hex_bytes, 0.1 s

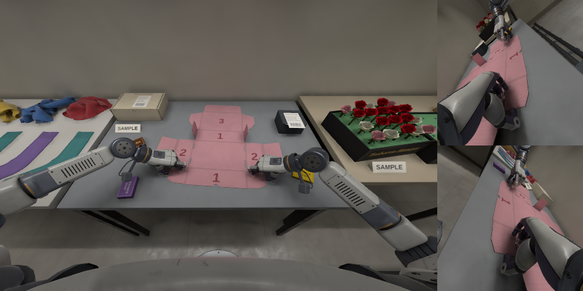R 169 561 300, -16 99 5, -93 -17 33, 29, tips 15 16 107, 16 76 108, 6 44 74, -10 40 66, -21 39 60. L -185 561 325, 16 99 3, -97 17 -18, 29, tips 16 -16 107, 16 -76 107, 6 -44 74, -10 -40 66, -22 -39 59. Base. Head 0 50. Camera 563, 0 76 65, 100 0 0

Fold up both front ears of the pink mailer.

80A8297A3800800800B698008008008008008008008008008008008008008008008027D87A4800800800B6D800800800800800800800800800800800800800800800800800800800800
